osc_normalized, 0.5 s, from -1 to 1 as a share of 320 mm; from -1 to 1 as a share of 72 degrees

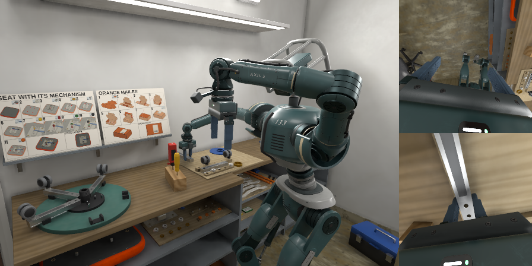R 353 -616 836, -1 0 -100, -92 -38 1, 30. L 431 213 1202, 0 0 -100, 0 -100 0, 110. Base. Camera 682 889 1408, -25 -93 -25, -97 26 1

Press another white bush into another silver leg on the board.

[-0.013, -0.010, -0.046, 0.000, 0.000, 0.000, 0.99, 0.000, 0.000, 0.000, 0.000, 0.000, 0.000, -1.00, 0.000, 0.000, 0.000]
